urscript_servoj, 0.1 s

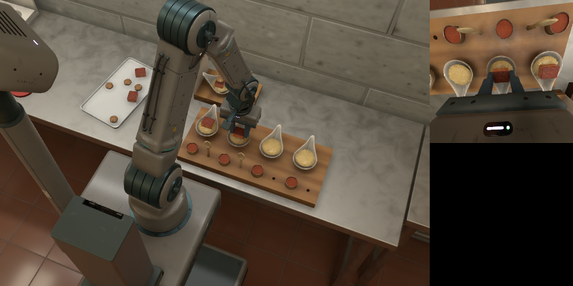R joints 5 25 -12 135 13 21 -29, 395 -96 78, 0 -1 -100, 0 100 -1, 35. Torso joints 555. Base. Camera -364 -349 1279, 49 22 -85, 39 -92 -1
servoj([0.0862, 0.4298, -0.2122, 2.3628, 0.2351, 0.3635, -0.5043])
rq_move(175)
set_torso([0.555])
set_base([0.000, 0.000, 0.0000])

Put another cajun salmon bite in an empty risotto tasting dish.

servoj([0.0918, 0.4377, -0.2063, 2.3640, 0.2391, 0.3537, -0.5085])
rq_move(178)
set_base([0.000, 0.000, -0.0004])
